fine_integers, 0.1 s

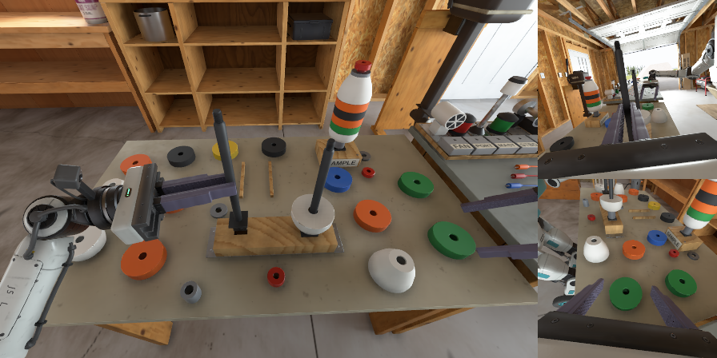R 394 -460 76, 23 68 -70, 95 -32 0, 107. L 399 72 214, 26 -97 0, -97 -26 0, 15. Base. Head 0 46. Camera 150 0 489, 69 0 -72, 0 -100 0
39373,-45996,7560,-20665,-14748,-8724,10726,39938,7210,21385,14009,-10728,13993,1477,0,0,0,14,8097

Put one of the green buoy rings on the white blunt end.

39472,-45795,6659,-20665,-14746,-8725,10726,40039,7210,20886,14010,-10736,13981,42,-5,0,0,9,8096
